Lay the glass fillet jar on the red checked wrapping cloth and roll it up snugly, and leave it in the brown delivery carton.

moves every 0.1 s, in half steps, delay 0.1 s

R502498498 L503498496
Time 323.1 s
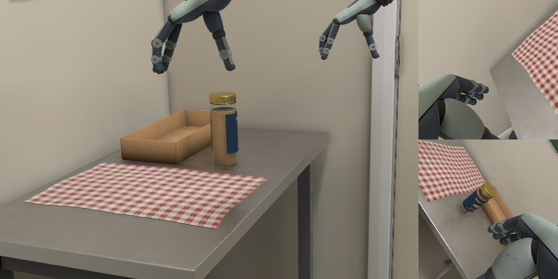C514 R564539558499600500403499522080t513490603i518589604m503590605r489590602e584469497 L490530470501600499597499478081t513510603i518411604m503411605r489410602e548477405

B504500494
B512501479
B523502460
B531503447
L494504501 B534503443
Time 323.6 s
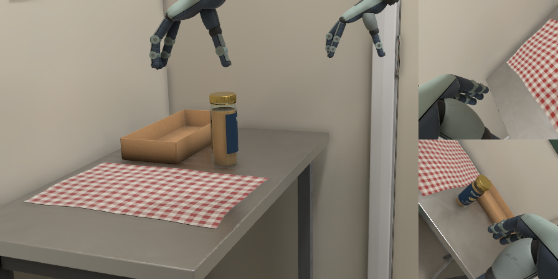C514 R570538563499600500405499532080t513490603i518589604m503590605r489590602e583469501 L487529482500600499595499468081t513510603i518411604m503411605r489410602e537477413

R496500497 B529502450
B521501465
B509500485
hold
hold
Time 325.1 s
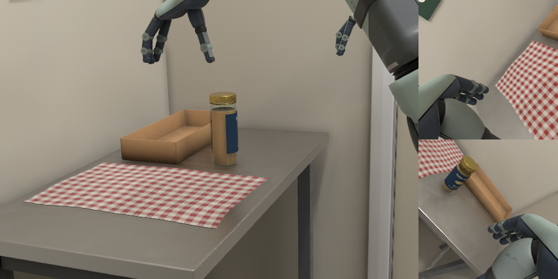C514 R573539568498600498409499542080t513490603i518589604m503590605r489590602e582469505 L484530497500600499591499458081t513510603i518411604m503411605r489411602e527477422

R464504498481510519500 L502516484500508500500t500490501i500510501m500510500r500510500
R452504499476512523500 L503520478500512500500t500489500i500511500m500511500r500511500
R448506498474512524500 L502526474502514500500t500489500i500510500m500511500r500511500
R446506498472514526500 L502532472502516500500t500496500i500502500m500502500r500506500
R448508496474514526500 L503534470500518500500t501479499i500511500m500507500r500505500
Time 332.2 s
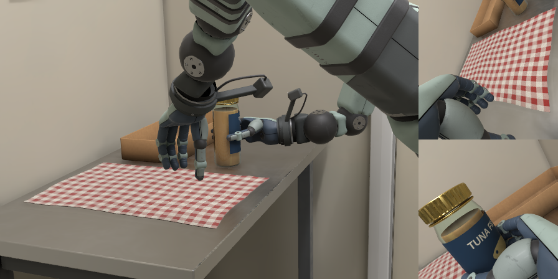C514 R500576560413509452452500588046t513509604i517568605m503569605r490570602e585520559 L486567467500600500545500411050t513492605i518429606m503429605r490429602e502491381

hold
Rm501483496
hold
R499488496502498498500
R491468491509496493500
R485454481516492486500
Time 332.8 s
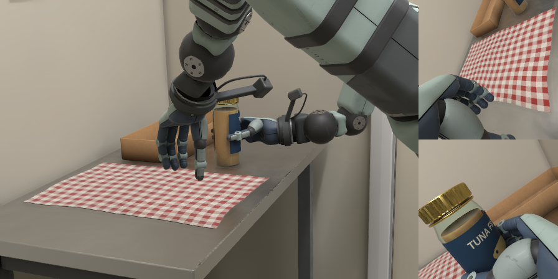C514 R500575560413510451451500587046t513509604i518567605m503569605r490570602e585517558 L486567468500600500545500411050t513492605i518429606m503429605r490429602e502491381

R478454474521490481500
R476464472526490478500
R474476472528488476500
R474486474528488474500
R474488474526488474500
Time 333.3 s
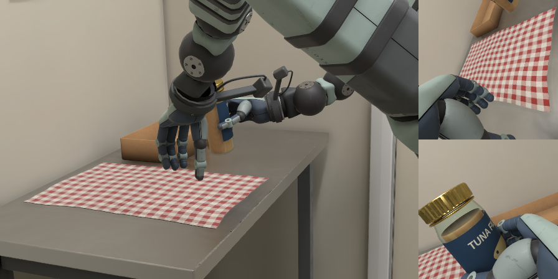C514 R494568553423536448442492581046t513509604i518567605m503569605r490570602e578498547 L486567467500600500545500411050t513492605i518429606m503429605r490429602e502491381

R474488472528488476500
R474490470528488476500
R472492471528490476500
R472494471528490476500
R472496471526488476500
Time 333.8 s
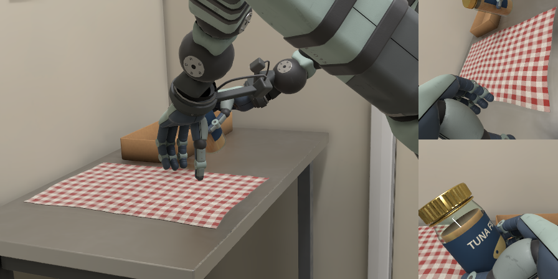C514 R486568547439564454432487572046t513509605i518567605m503569605r490570602e569487531 L486567467500600500545500411050t513492605i518429606m503429605r490429602e502491381

R472500471526488476500
R472502471528488476500
R472506469528488476500
R472508469528488476500
R472510469526490476500
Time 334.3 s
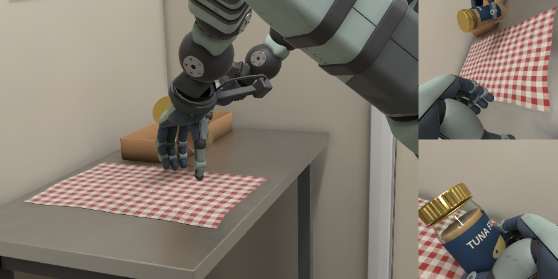C514 R479570539460585467422487561046t513509605i518568605m503569605r490570602e559483514 L486567467500600500545500411050t513492605i518429606m503429605r490429602e502491381

R470512469526488476500
R472514469528488476500
R472518469528488476500
R472518469528488476500e465526454
R472518469526488476500e469528467
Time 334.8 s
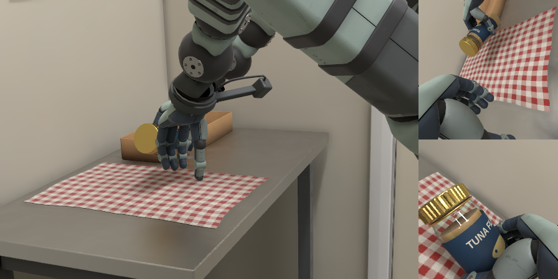C514 R472576532483598487413492549046t513509605i518568605m503569605r490570602e549487498 L486567467500600500545500411050t513492605i518429606m503429605r490429602e502491381

R472518469526488476500e470530473
R474522472524490477500e469532479
R481530477519492483500e471534489
R488532486514494490500e476532500
R497526493e482524509
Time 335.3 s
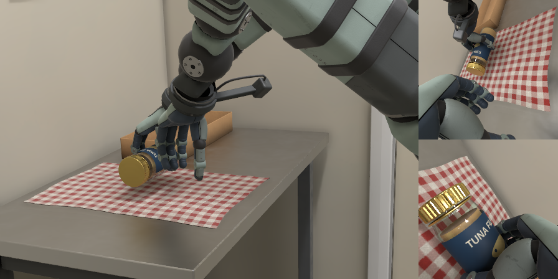C514 R466584525503600507408500540046t514509605i518568606m503568605r490570602e542495493 L486567467500600500545500411050t513492605i518429606m503429605r490429602e502491381

R502520500e490516515
R504514501e493512519
R504508501t501545484r500493500
hold
hold
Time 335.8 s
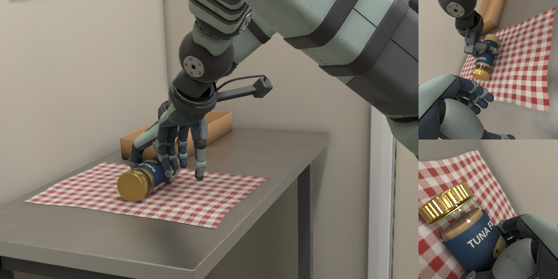C514 R465588525503600509408499540046t514509605i518568605m503568605r490570602e542496496 L486567467500600500545500411050t513492605i518429606m503429605r490429602e502491381

R504508501t500535490i499478495m501487497r500494499
Rt500513498i500492499m500495499r500498500
R504506501498500498500t501500500i500501500m500501500r500501500
Rt501500500
Rt501500500i500501500m500501500r500501500
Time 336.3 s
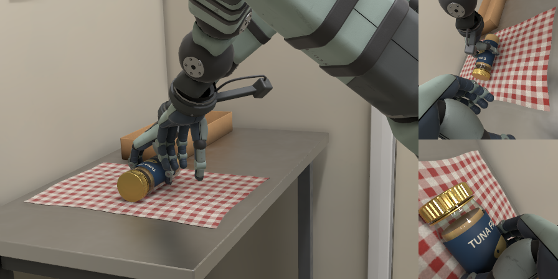C514 R465588525503600508408499540049t514507604i517569605m503569605r489571602e541497496 L486567467500600500545500411050t513492605i518429606m503429605r490429602e502491381

Rt500499500i500501500m500501500r500502500
Rt500497500i500503500m500503500r500504500
R504498499t499493500i500506500m500506500r500507500
Rt499492500i500509500m500509500r500509500
Rt499491500i500511500m500511500r500510500
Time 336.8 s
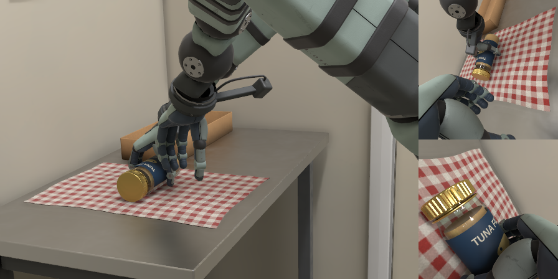C514 R465589525504600508408500540057t514504604i518573606m503574605r489576603e541497496 L486567467500600500545500411050t513492605i518429606m503429605r490429602e502491381

hold
Ri500503500m500504500
R502496500m501500500r500500499
R506478501t500501500m500499500r500498500e508490511 L504502503
R508456501500498500500t500501500e520476517 L505508507
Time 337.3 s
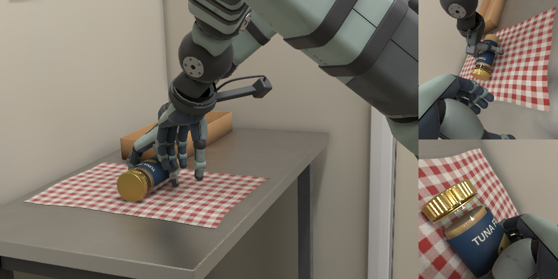C514 R465588525504600508408500540073t513496604i518582606m504582605r489584602e542496497 L486567467500600500545500411050t513492605i518429606m503429605r490429602e502491381

R516428500500494500500e534458515 L506512513
R528418502498490500500e545448509 L507516517
R554442506496480501500 L507520523
R580482508494470501500 L508526528
R592510510494464499500 L509530532
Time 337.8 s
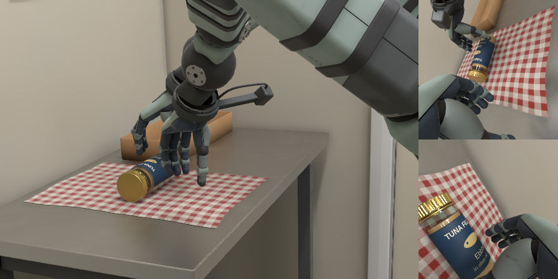C514 R473573526502600507404500529072t513497604i518582606m503582605r489582602e554483502 L487571471500600500545500411050t513492605i518429606m503429605r490429602e499493387

R592520508494462499500 L509532532
R592524506492462499500 L508530530
R592522506492464501500 L508528528
R592522506494464501500 L508524524
R588520506494464501500e535500546 L507520519
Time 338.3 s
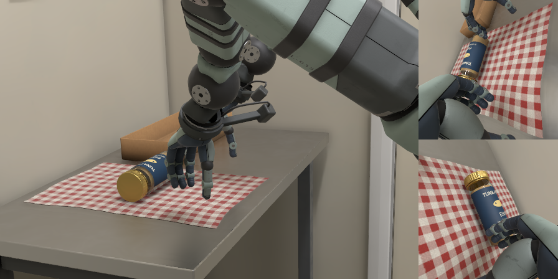C514 R497579528500600503400500496072t513497604i518582606m503582605r489582602e568478516 L488580479500600500545500411050t513492605i518429606m503429605r490429602e497496397

R570518505496472499500 L504514513
R550512502498480500500 L501508508
R528506500498488500500 L502504502
hold
hold
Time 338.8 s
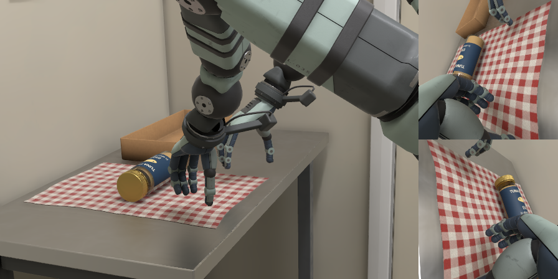C514 R510582529499600500403499477072t513497604i518582606m503582605r489582602e572479522 L489582482500600500545500411050t513492605i518429606m503429605r490429602e497497400

hold
R500502498t500503500i500499500m500498500r500499500 L500504498
R500508498t500506500i500496500m500495500r500496500 L502512498
R498514498i500492500m500491500r500492500 L502518498
R499516496t500506500i500490500m500495500r500490500 L502522498500498500500
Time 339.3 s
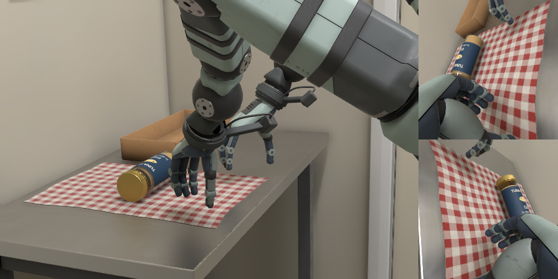C514 R510584529500600500403500477065t513501604i518579606m503579605r489580602e571480523 L489584482500600500545500411050t513492605i518429606m503429605r490429602e496498401

R499518496500500498500t500506500i500496500m500495500r500496500 L502522498
R500516498i500497500m500496500r500496500 L504522499
R500514498t500506500m500498500 L504520499
R500512498t500517499i500491500m500495500 L502518498
R500510498t499500500i500499500m500499500 L502514498
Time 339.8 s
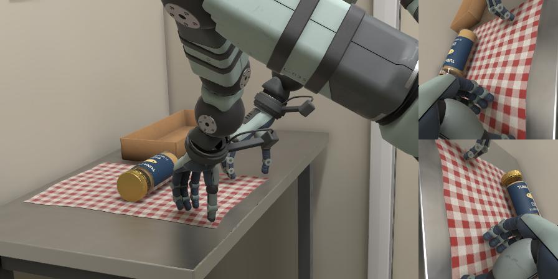C514 R510588529501600500403501477050t513509604i517572606m503572605r489572602e568482524 L490590482500600500546500411050t513492605i518429606m503429605r490429602e494501403

R500508498 L500510498
R502504498t500492500
Rt500496500 L501506496t500499500
hold
hold
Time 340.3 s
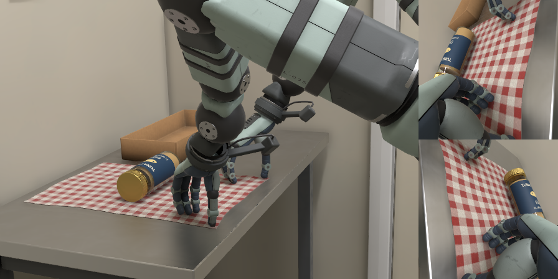C514 R510590529500600500403500477050t512508604i518570606m503571605r489571602e567483525 L490591482500600500546500411051t513493604i518429606m503429605r490429602e494502404

hold
Lt500498500
R500500500
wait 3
R500502500
R500504500 Lt500498500
Ri500500499
Lt500498500
hold
Ri500501500
Rt500502500i500498501m500499501r500498500 Lt500497500m500501500r500502500
Rt500505500i500494501m500495501r500495500 L500504498t500494500i500504500m500505500r500505500
R500504498 L500504500
R498504498t500505500m500495500r500495500 L500504502i500504500m500505500r500505500
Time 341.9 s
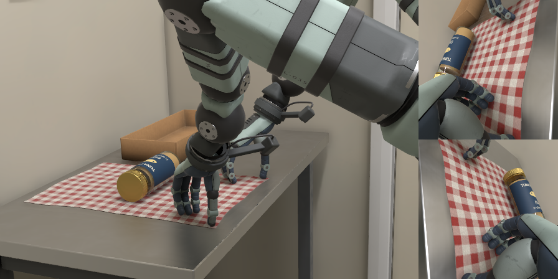C514 R509590529500600500403500477043t512511604i518567606m504567605r489568603e567483525 L490591483500600500546500411046t512490604i518431606m504432605r490433602e494502404

Rt500504500i500495500m500495500r500495500 Lt500495500i500505500m500505500r500505500
R501504496t500504500i500494500m500495500r500494500 L502504500i500505500m500505500r500505500
Rt500504500m500495500r500494500 L502504502t500496500i500505500m500505500r500505500
R501504496t500504500i500494500m500495500r500494500 L500504502t501496500i500506500m500505500r500505500
Rt500504500i500493500m500495500r500494500 L500504502t501496500i500507500m500505500r500505500
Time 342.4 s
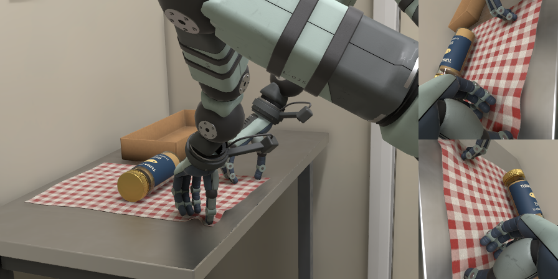C514 R508590529500600500403500477032t513517604i517561606m504562605r489560603e567483524 L489591484500600500546500411036t512486604i518437606m504439605r490440602e494502405

R500504498t500504500i500493500m500495500r500494500 Lt501496500m500505500r500505500
R500504498t500504500i500493500m500495500r500494500 L502504500t500496500i500507499m500505500r500505500
R501504496t500504500i500492499m500495500r500494500 L502504500t500496500i500508499m500505500r500505500
R501506496t500504500i500492499m500495500r500494500 L502504502t500496500m500505500r500505500
Rt500504500i500492499m500495500r500494500 Lt500495500i500505500m500505500r500505500
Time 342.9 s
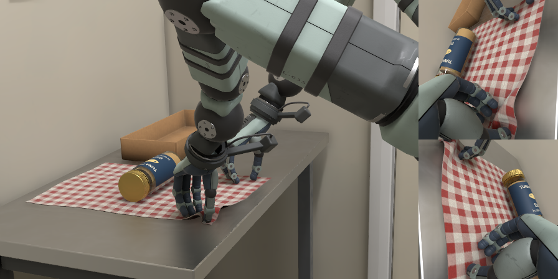C514 R507590528500600500403500477019t513522605i518553606m504554605r489551603e566483524 L489591485500600500546500411023t512482604i518446605m504446605r490447602e494502405

R500504498t500505500i500494500m500495500r500494499 L500504502i500504500m500505500r500505500
Rt500505500i500494500m500495500r500494499 L500504502t501495500i500504500m500505500r500505500
R500504498t500505500i500494500m500495500r500494500 L500502502t501495500i500505500m500505500r500505500
R500504498t500505500i500493499m500495500r500495500 Lt500495500i500505500m500506500r500505500
R500504498t500505500i500492499m500495500r500495500 L502502500t500495500i500505500m500506500r500505500
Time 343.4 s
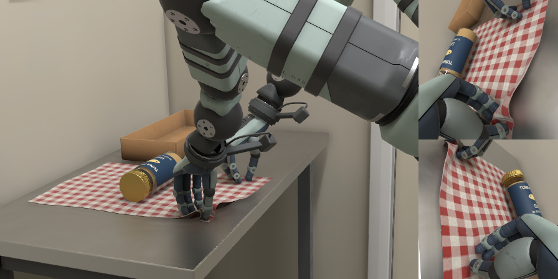C514 R506590528500600500403500477005t513529605i518546606m504547606r489542602e565484524 L489591486500600500546500411011t513476604i518452605m504452606r490455602e494502406

R501502496t500505500i500492498m500495500r500496500 L502502502t500495500i500506500m500506500r500505500
Rt500505500m500495500 Lt500495500i500506500m500506500r500506500
R502500498t500505500m500495500 L500500498t500495500i500506499m500506499
R502498498t500506500m500495500 L501498496t500494500i500506498m500506499
R502492498t500507499 L501492496t500493499m500504499
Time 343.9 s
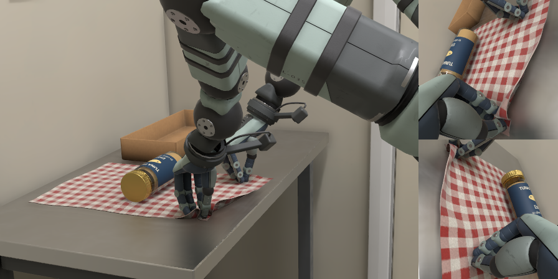C514 R506590527500600500403500477000t512533605i518541605m504540606r489538602e565483523 L489591486500600500546500411000t512472605i518458605m504460606r490462603e495502407

R502484498t500508499m500499499 L500484498t501495499i499503499m500501499
R500476500t501510497i499494498m500497498 L500476500t501489497i499505498m500503498
R498472500t501515494i498491496m500496497 L500472500t502484495i499508497m500505498e502494490
R496472501t502519493i498489495m501494497 L498472500t502481493i499510495m501506497
R496474501t501501499i500501500m500502499r500504500 L496476499
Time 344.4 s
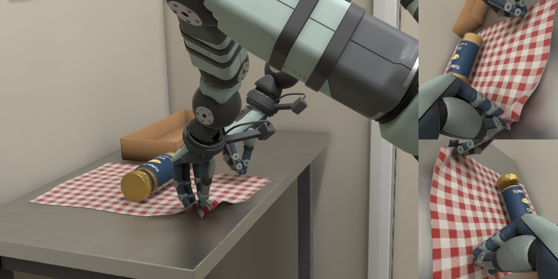C514 R506584528500600500403500477000t511536605i516542605m503539606r489538602e568480521 L489586486500600500546500411000t511470605i518460605m503461606r490462602e496500405

R498484500t501502499i501500500 L498484500
Rt501504498i502498499m499501499
Rt501508497i500495498m500499499 L502498498
Rt501505499i500496499m500499500
Rt501505499
hold
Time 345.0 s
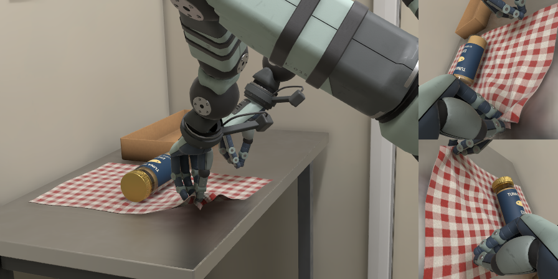C514 R505582528500600500403500477000t512536605i518543606m503542605r489542602e569480520 L488584486500600500546500411000t510471605i515461604m505461606r490462602e496499404

Rt501503499i499497499
Rt501502499i499498499m500500499
hold
hold
Rt501504499i500499500
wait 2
Rm500499500
hold
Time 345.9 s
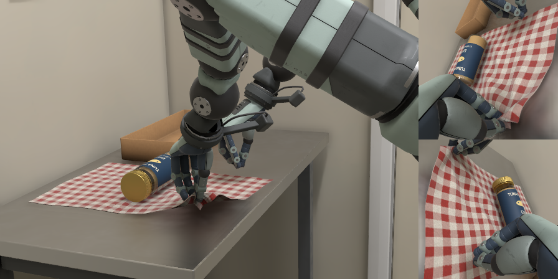C514 R505582528500600500403500477000t512535605i518542605m503542605r489542602e569480520 L488584486500600500546500411000t510471605i515461604m505461606r490462602e496499404

hold
Ri500499499
Rt501503499
hold
Rt501503499
hold
hold
hold
Ri501501500
hold
hold
Rt500503499
Rt500502499
hold
Rt501503499
hold
Rt501504499i500501500
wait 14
Rt500503499
hold
hold
hold
R505500497
Rt500498500i501507502m500505501r500505501
R507502497500500502500t500485501i501519503m500513502r500517501
R509502497t500474500i502530502m500527502r499526500
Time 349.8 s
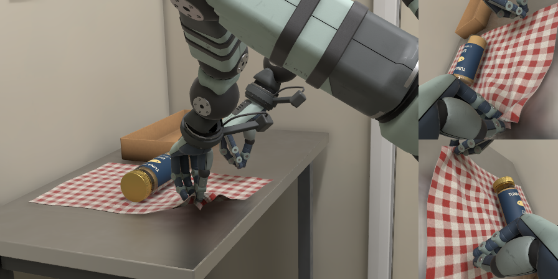C514 R506583528500600500403500477000t511533605i518543606m503543605r489544603e569480521 L488584486500600500546500411000t510471605i515461604m505461606r490462602e496499404

R511504496500500502500t501475499i500526499m501521499r500521499
R513504494500500502500i499518498m501515499r501512499
R515506494497500504500t501493499m500508499r501507499
R515506494i499503498m500505500
R515506494
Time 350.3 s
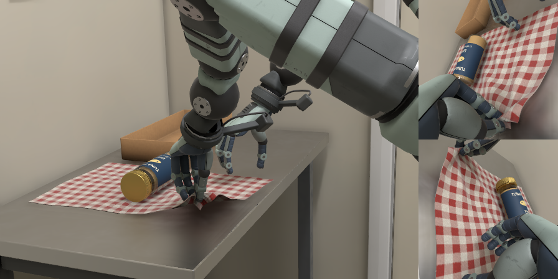C514 R508584527498600499403498477050t512507604i518571606m503569606r490569602e571480523 L488584486500600500546500411000t510471605i515461604m505461606r490462602e496499404

R513504494500500502500t500501500
R511504496
R511504496498500502500
R509502495
R507502497500500502500
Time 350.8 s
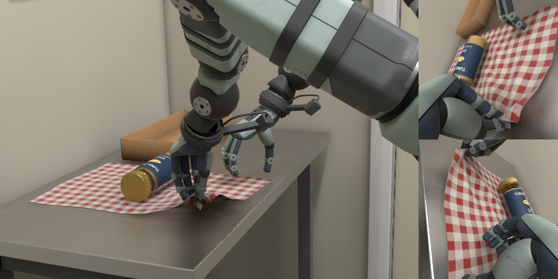C514 R511586526497600497403496477050t512508604i518571605m504571606r489571602e572480524 L488584486500600500546500411000t510471605i515461604m505461606r490462602e496499404

hold
hold
hold
R502504498
R500510498
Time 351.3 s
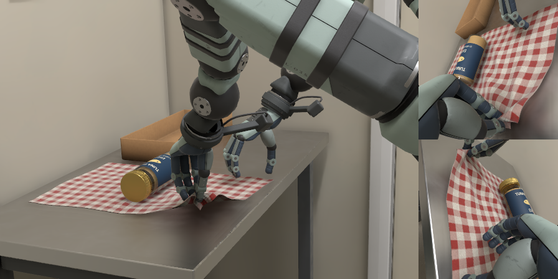C514 R512586526496600498403496477050t512508604i518571605m504571606r489571602e572481525 L488584486500600500546500411000t510471605i515461604m505461606r490462602e496499404

R500514498
R500516498
R500516498
R500512498500500500500
R500506500
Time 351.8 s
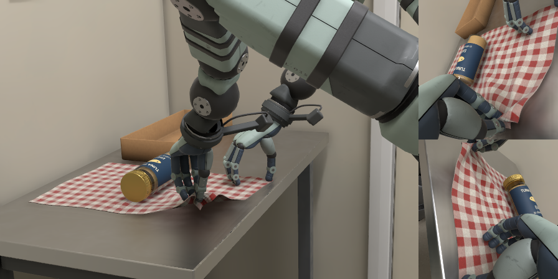C514 R511590526496600497403495477051t512507604i518571605m504571605r489571602e569483526 L488583486500600500546500411000t510471605i515461604m505461606r490462602e496499404

hold
R502506500t501501501 L500500500
hold
Rt500503501i500499500m500499500r500499500
R502506498t500505500i500495500m500495500r500495500
R500504498t500504500
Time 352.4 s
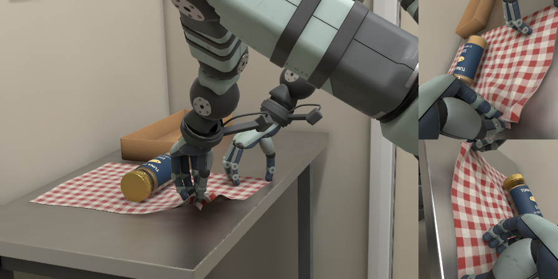C514 R511590526497600498403496477050t513507605i518570605m504569605r489570602e569483526 L488584486500600500546500411000t510471605i515461604m505461606r490462602e496499404

R498504498i500495500m500495500r500495500
R497504495t500504500i500495500m500495500r500495500
Rt500505500i500495500m500495500r500495500
R499504496i500495500m500495500r500495500
Rt501505500i500495500m500495500r500495500
